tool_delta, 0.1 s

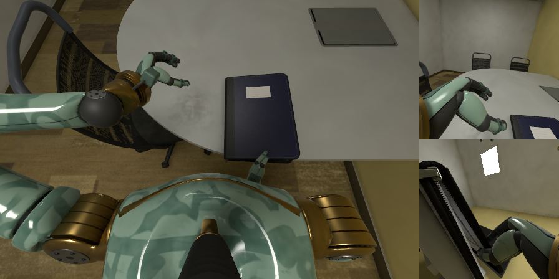R 191 535 147, 57 31 76, 5 -94 34, 7, tips 15 25 104, 13 51 105, 6 38 52. L -71 295 287, 71 59 38, 42 8 -91, 52, tips 13 -7 105, 18 -71 106, 4 -72 105. Camera 579, 0 93 36, 100 0 0

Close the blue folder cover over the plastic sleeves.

R497500497500500500501t500500499i500502500m500500500 L493516536494497516479t500488500i500511500m500512500
